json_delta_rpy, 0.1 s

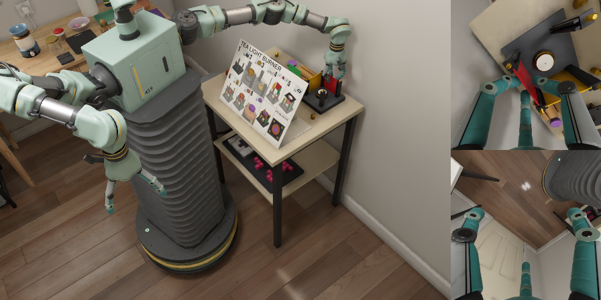R 389 -345 392, 0 0 -100, 0 100 0, 142, tips 0 -82 147, 71 41 147, -71 41 147. L 411 682 98, -1 -4 -100, -25 -97 4, 21, tips 0 20 146, 15 -10 146, -15 -10 146. Base. Camera 1050 -594 1235, -49 45 -75, 75 65 -10

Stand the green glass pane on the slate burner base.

{"left": {"grip": 0.17}}
